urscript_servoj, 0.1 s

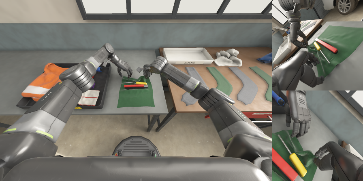R joints 60 26 -62 89 35 -70 42, 583 -77 51, 4 1 -100, 97 25 4, 0, tips 19 46 122, 22 57 127, 8 53 126, -13 47 122, -27 49 110. L joints 78 6 -71 20 107 -83 -96, 601 90 34, 0 -1 -100, 23 97 -1, 44, tips 15 -18 124, 21 -76 126, 4 -77 125, -13 -77 122, -28 -79 109. Torso joints 280. Base. Head 0 52. Camera 93 0 559, 57 0 -82, 0 -100 0
servoj([1.0427, 0.4481, -1.0858, 1.5570, 0.6030, -1.2145, 0.7250]) # right
rq_move(255) # right
set_thumb([0.019, 0.046, 0.122]) # right
set_index([0.022, 0.057, 0.127]) # right
set_middle([0.008, 0.053, 0.126]) # right
set_ring([-0.013, 0.047, 0.122]) # right
set_little([-0.027, 0.049, 0.110]) # right
servoj([1.3595, 0.1074, -1.2457, 0.3497, 1.8673, -1.4571, -1.6688]) # left
rq_move(138) # left
set_thumb([0.015, -0.018, 0.124]) # left
set_index([0.021, -0.076, 0.126]) # left
set_middle([0.004, -0.077, 0.125]) # left
set_ring([-0.013, -0.077, 0.122]) # left
set_little([-0.028, -0.079, 0.109]) # left
set_torso([0.280])
set_base([0.000, 0.000, 0.0000])
set_head([0.0017, 0.9079])

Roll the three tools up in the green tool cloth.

set_thumb([0.022, 0.081, 0.099]) # right
set_index([0.019, 0.028, 0.112]) # right
set_middle([0.005, 0.040, 0.118]) # right
set_little([-0.028, 0.049, 0.110]) # right
servoj([1.3530, 0.1118, -1.2398, 0.3503, 1.8709, -1.4512, -1.6697]) # left
rq_move(139) # left
set_thumb([0.015, -0.017, 0.124]) # left
set_ring([-0.013, -0.077, 0.121]) # left
